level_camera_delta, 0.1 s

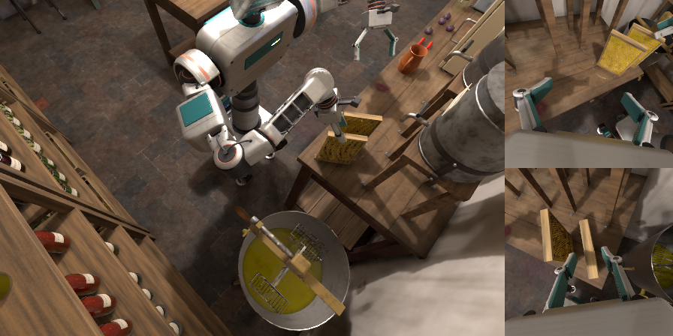R 339 788 496, 54 84 -9, -16 0 -99, 58. L 520 773 844, 13 70 -70, -98 0 -19, 144. Camera 1446, 0 92 40, 100 0 0

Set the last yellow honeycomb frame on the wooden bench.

R466456506500500500500 L500500500
